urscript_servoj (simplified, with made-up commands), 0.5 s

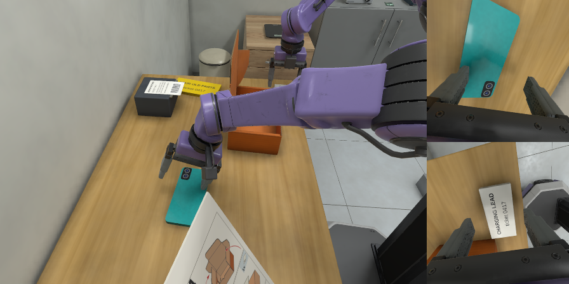R joints 143 63 16 122 -63 -70 -31, 410 -327 53, 0 0 -100, -100 -5 0, 84. L joints 111 12 39 76 -64 -50 -10, 651 127 45, 37 6 -93, 92 13 38, 94. Torso joints 720. Base. Camera 514 540 566, 12 -72 -69, -99 -16 0
right: servoj([2.4970, 1.0981, 0.2861, 2.1282, -1.1078, -1.2169, -0.5397])
right: rq_move(27)
left: servoj([1.9347, 0.2116, 0.6828, 1.3278, -1.1185, -0.8807, -0.1766])
left: rq_move(1)
set_torso([0.720])
set_base([0.000, 0.000, 0.0000])

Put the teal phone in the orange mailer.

right: servoj([2.4963, 1.0987, 0.2860, 2.1273, -1.1081, -1.2165, -0.5409])
left: servoj([1.8228, 0.2838, 0.8568, 1.1098, -0.6449, -1.3448, -0.5874])
set_base([0.000, 0.000, 0.0003])
